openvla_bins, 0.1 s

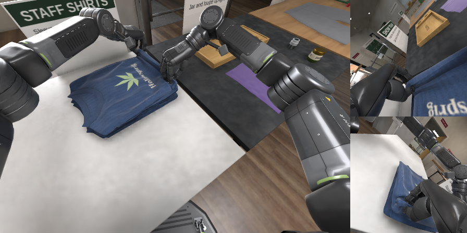R -18 -138 542, -27 59 76, -85 23 -48, 4, tips 13 31 124, 22 49 125, 2 50 127, -12 49 122, -28 49 109. L -159 -283 638, -4 32 95, -61 74 -28, 2, tips 18 -39 124, 26 -57 125, 8 -56 127, -13 -50 121, -28 -52 109. Base. Head -9 46. Camera 449, 3 -57 -82

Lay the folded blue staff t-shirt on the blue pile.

128 129 129 128 128 128 0 128 128 128 128 128 128 128 128 128 128 128 128 128 128 128 128 128 129 128 128 128 0 128 128 128 128 128 128 128 128 128 128 128 128 128 128 128 128 128 128 128 128
